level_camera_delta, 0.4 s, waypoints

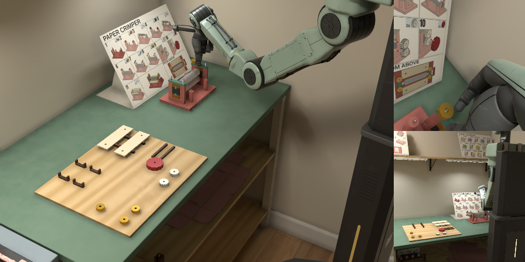R 36 975 1997, 0 100 0, 15 0 99, 11, tips 20 35 148, 21 77 150, 8 52 89, -13 49 80. Base. Camera 1099, 1 55 83, 100 -3 0

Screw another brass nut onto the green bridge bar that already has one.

R496473482500498500505t500496500i499505500m500500500r500500500
